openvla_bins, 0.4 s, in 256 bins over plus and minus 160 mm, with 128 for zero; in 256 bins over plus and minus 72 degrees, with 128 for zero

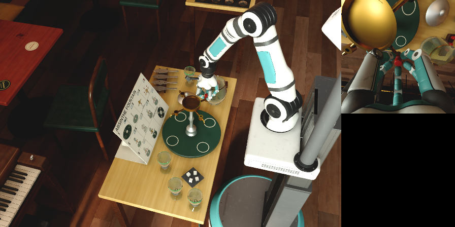R 188 -98 1770, 5 63 78, 86 -43 29, 28, tips 0 -22 146, 21 -7 147, 13 18 146, -13 17 146, -21 -7 146. Base. Camera 1609, -5 -62 -78

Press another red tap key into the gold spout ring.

127 106 116 128 126 125 40 128 129 128 127 128 128 128 127 128 128 128 129 129 128 129 128 128 128
